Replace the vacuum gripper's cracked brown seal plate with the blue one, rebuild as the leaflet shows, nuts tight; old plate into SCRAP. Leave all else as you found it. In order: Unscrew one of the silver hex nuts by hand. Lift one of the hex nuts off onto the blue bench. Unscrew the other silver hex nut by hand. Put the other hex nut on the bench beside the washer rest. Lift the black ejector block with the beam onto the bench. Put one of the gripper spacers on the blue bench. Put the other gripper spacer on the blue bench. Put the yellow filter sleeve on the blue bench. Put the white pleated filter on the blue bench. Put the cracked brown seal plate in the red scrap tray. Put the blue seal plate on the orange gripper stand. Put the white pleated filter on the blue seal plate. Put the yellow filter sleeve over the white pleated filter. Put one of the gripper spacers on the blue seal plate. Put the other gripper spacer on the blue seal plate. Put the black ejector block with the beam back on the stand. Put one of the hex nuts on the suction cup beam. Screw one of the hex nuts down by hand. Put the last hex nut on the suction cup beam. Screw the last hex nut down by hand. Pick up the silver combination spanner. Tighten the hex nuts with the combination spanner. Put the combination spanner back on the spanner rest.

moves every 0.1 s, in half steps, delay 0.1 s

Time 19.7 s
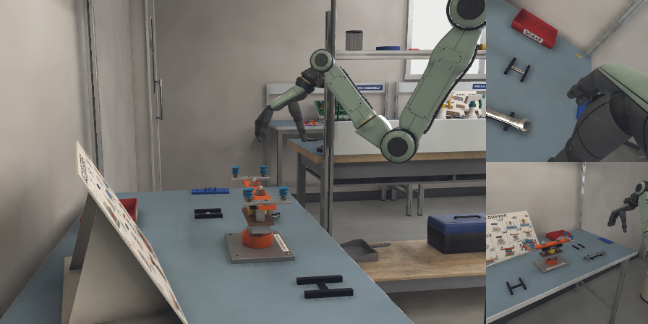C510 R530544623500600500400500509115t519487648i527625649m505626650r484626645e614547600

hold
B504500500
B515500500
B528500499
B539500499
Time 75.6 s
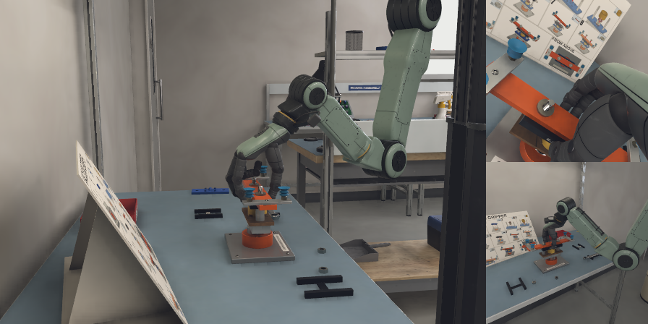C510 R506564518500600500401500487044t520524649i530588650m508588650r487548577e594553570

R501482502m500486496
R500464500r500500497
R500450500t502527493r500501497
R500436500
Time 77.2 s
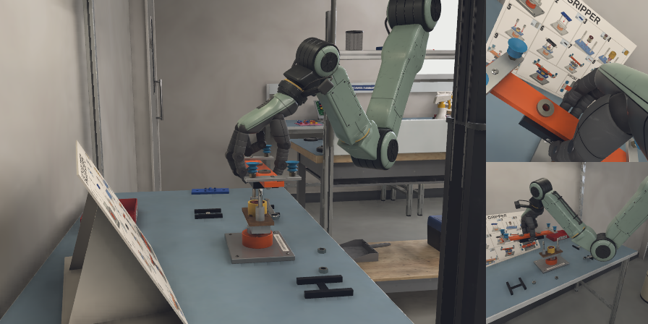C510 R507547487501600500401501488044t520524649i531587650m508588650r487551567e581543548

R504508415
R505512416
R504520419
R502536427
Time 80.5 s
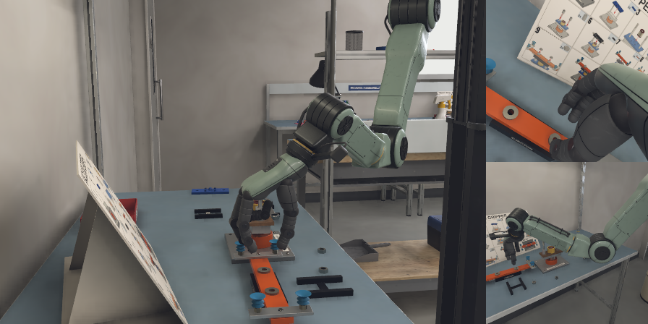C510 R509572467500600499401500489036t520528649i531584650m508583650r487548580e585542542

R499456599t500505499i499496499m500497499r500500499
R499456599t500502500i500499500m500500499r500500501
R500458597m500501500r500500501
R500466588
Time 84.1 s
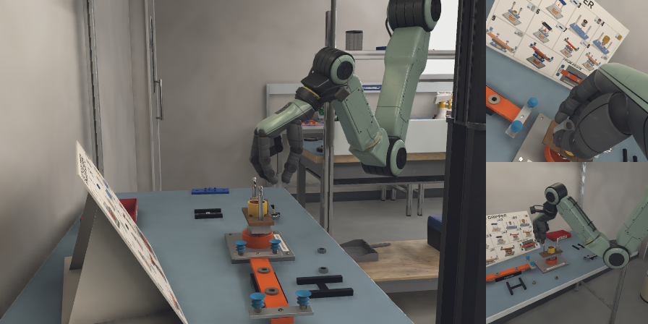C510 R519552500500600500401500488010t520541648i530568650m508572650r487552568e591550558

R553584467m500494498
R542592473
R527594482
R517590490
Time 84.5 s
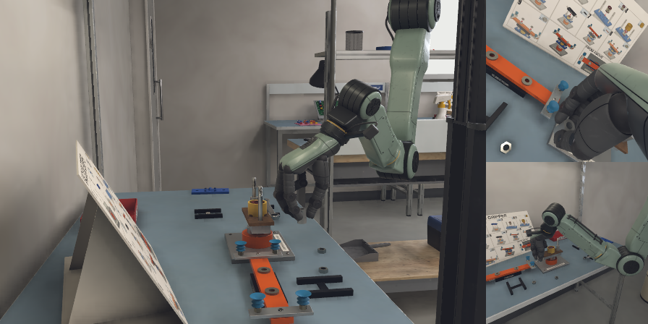C510 R531570493500600501401500488010t519541648i530568650m508572650r487552568e601553564

R509576495
R502558499t500507498i500497499m500496498
R498538501t500502500i500499500m500498500
R499524503t500499500i500501500m500501500
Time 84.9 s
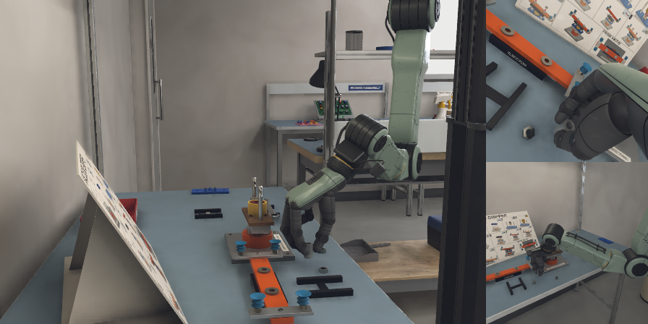C510 R533587491500600501401500488010t519541648i531568650m508572650r487552568e605555569

R501512502
R500502500t500499500i500501500
Ri500502500m500501500
Rt500497500i500504500m500503500
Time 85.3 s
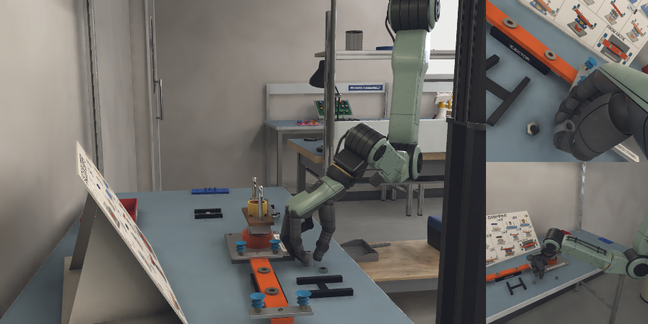C510 R533590492500600500401500488013t519539648i531569650m508573650r487552568e606555571

Rt500493500i500509500m500507500r500498503
Rt500491500i500511500m500508500r500499506
Rt500494500i500509500r500499506
Rt500498500r500499507
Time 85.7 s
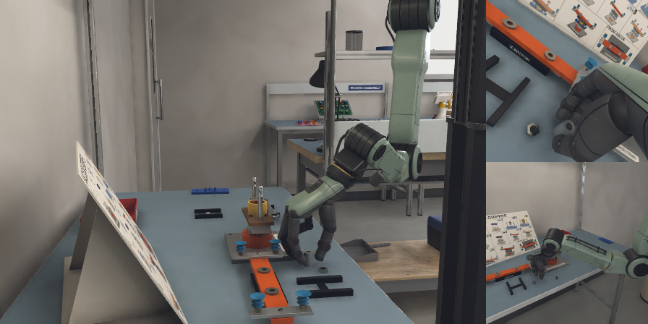C510 R533590492500600500401500488026t519533649i531577650m508580650r487550570e606555571

Rr500499506
R500492500r500498505
R500480500
R500460500
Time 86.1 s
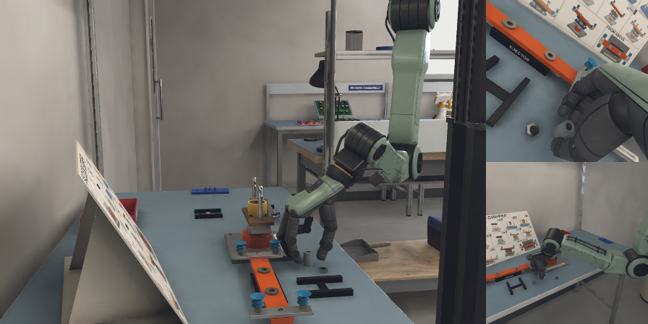C510 R533590491500600500401500488032t519530649i531582650m508582650r487549579e606555570

R500442500
R500424500
R499410503
R496402505
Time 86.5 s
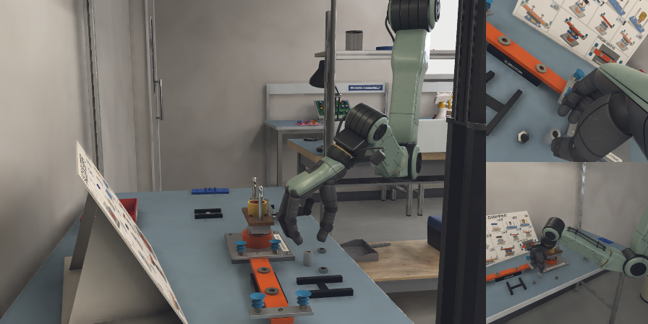C510 R533577492500600500401500488032t519531649i531582650m508582650r487548580e604554567

R491404512
R479412528
R469424546
R457444562
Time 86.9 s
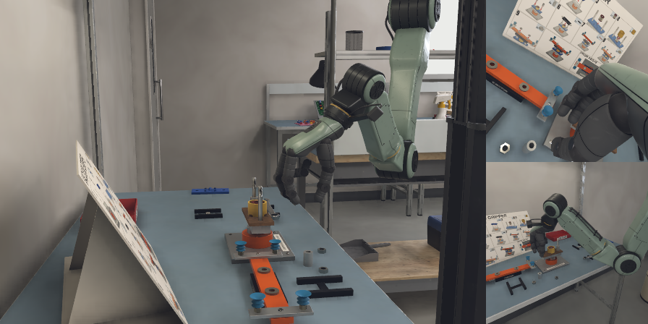C510 R531557495499600500401499488032t519531649i531582650m508582650r487548580e598552560

R450462573
R444476579
R443486581
R445496580
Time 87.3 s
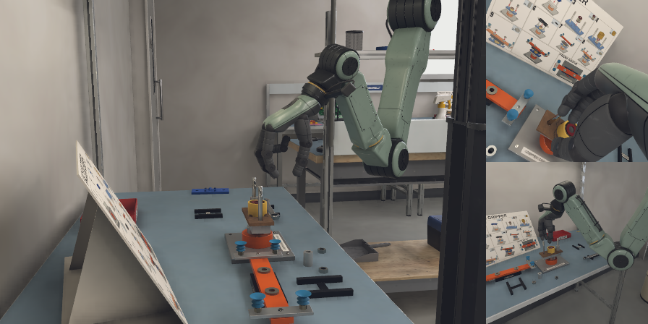C510 R520547510500600500401500488032t519531649i531582650m508582650r487548580e592551562

R448508574500500500500
R457528562
R468546548
R480564530501500502500
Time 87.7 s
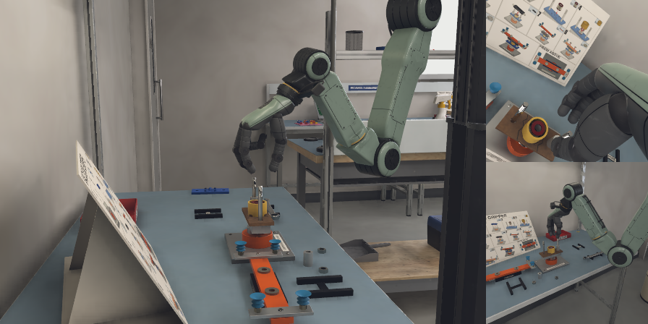C510 R508549526501600499401501488032t519531649i531582650m508582650r487548580e589551569

R490572515t500502500i500498500m500497499
R497566506t500505500i500495500m500494499
R500554500i500495500
R502538499t500504500i500494500m500495500
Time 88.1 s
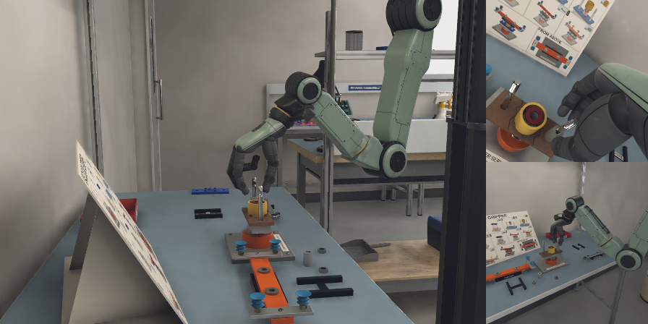C510 R505563530501600500401501488028t519532649i531580650m508579650r487548580e596554575

R500524500t500504500i500494500m500496500
Rt500504500i500494500m500496500
Rt500504500i500494500m500496500
R502500499t500504500i500494500m500496500
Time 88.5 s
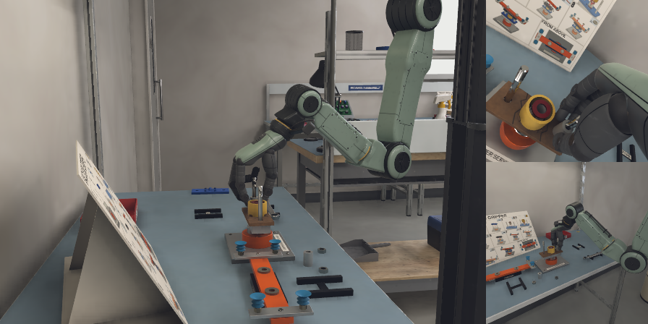C510 R505569530500600500401500488016t519538649i531572650m508574649r487548580e599555576

Rt500499500i500494500m500499500
R500500500t500503499i500498499
Rt501507498i499498499m500498499r500500498
Rt501510497i499498498m500496498r500500496
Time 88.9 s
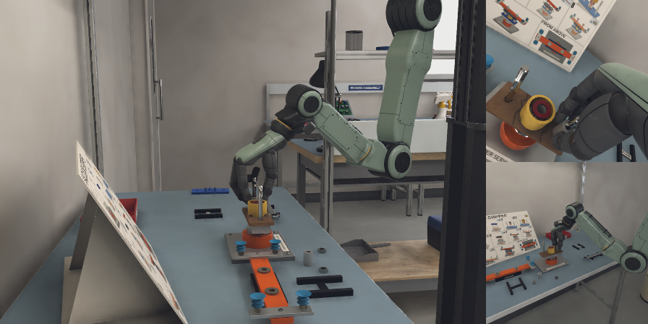C510 R505569530500600500401500488012t519538649i531568651m508572650r487548580e599555576

Rt501507499m500497499
R500498500t501507499i499497499m500496499r500500496
R500490500r500500497
R500478500t500507498m500495498r500500497
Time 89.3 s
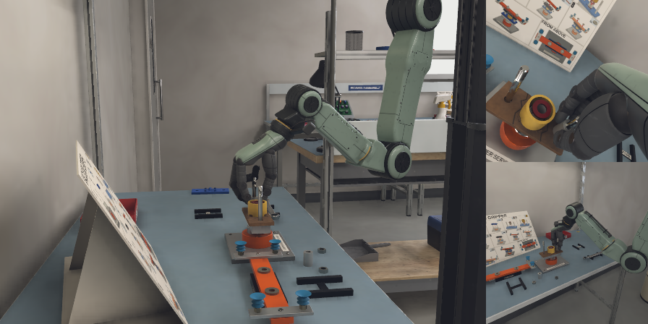C510 R505569530500600500401500488011t520540649i531568650m508572650r487548575e599555576

R500462500i499496499r500501497
R500450500r500501497
R500442500t500508498r500501497
R500442500r500501497
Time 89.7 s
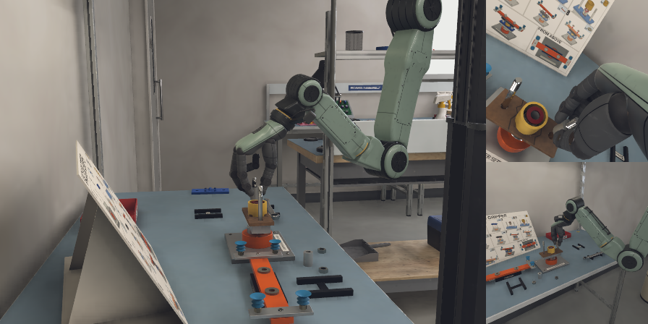C510 R505562530500600500401500488010t520540649i531568650m508572650r487549571e596554574

R500442500t500509497i499496498m499495498
R498444501r500501498
R493450500r499502499
R488460500m500494498
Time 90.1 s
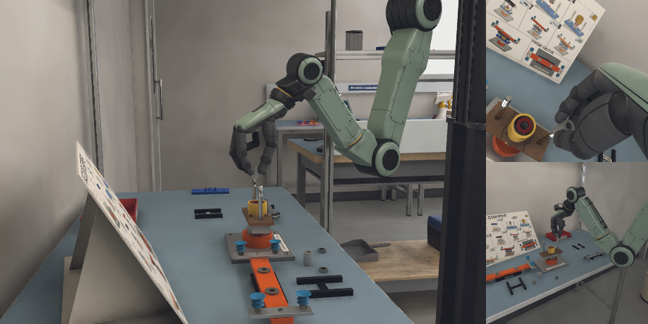C510 R505549530500600500401500488010t520541648i530568650m508572650r487550568e588552570

R477486500
R463516500
R449542499
R437562499
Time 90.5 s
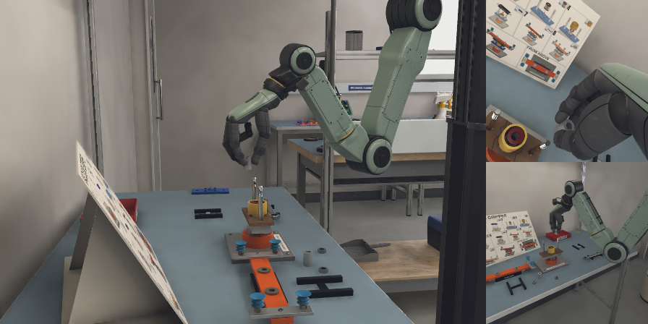C510 R500546530500600500401500488010t520541648i530568650m508571650r486552567e582549568

R430574499
R428578500
R434582501
R442586499
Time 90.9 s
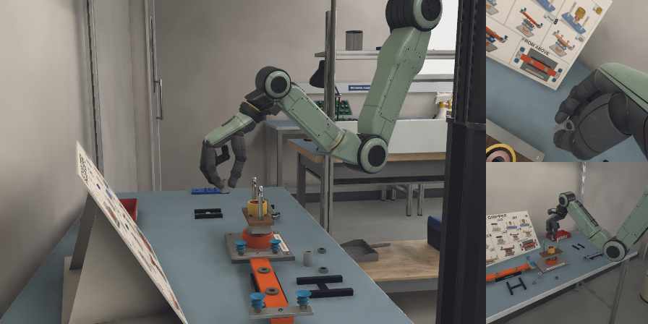C510 R486561530501600500401501488010t520541648i530568650m508571650r486552568e580549569

R458590499
R473590502
R489578502
R497560499t499507498i500497499m500496498
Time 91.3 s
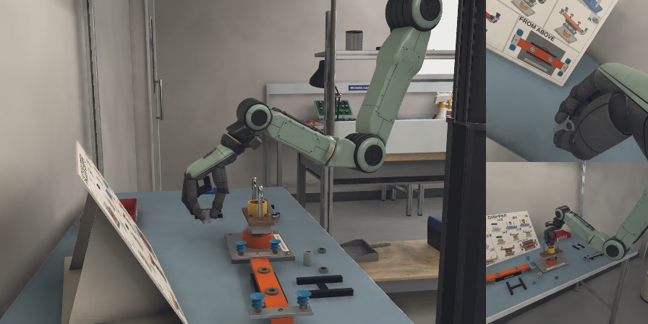C510 R476580530501600500401501488010t520541648i530568650m508571650r486552568e580549570

R500540500t500502500i500499500m500499500
R502526499t500499500i500501500m500501500
R500512500
Rt500499500i500501500m500501500
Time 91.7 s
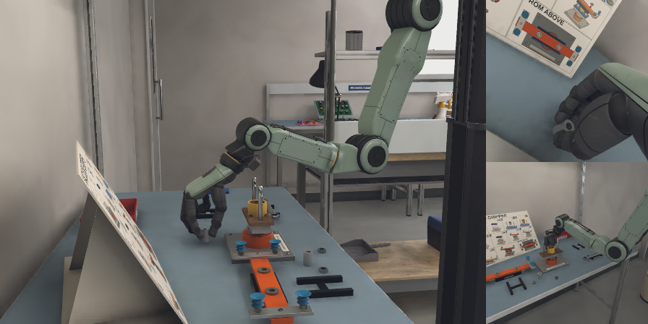C510 R475590530500600500401500488012t520540649i531568650m508572650r486552568e582550571

Ri500501500m500501500
Rt500497500i500504500m500503500
Rt500493500i500510500m500507500r500498503
Rt500492500i500511500m500508500r501497507
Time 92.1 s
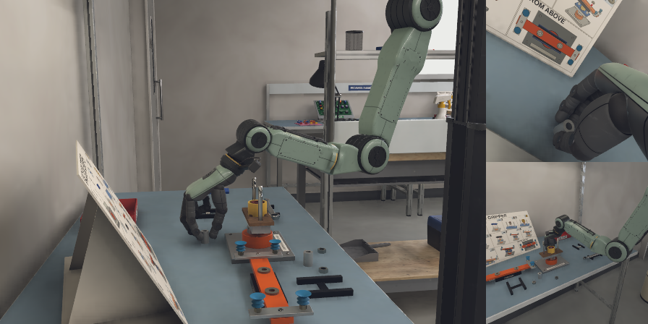C510 R475590530500600500401500488015t519538649i531570650m508574650r486552568e582550572

Rt500495500r501497508
Rr500499507
R500498500m500500499r500500505
R500490500t500497500i500504500m500503499
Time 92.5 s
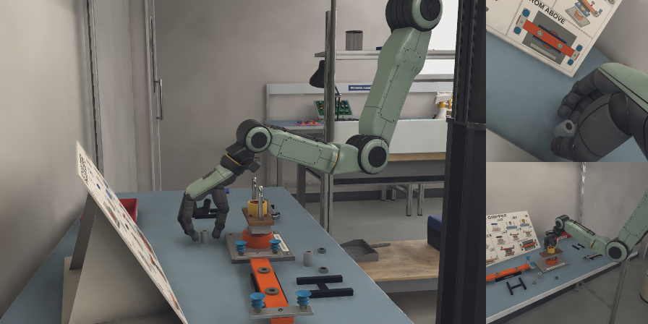C510 R475590530500600500401500488031t519531649i531581650m508582650r487549576e582550572

R500480500t500493500i500507500m500506500r500500502
R500460500t500490500i500510500m500510500
R502442499t500490500i500509500m500509500
R506424499500498500500m500506500
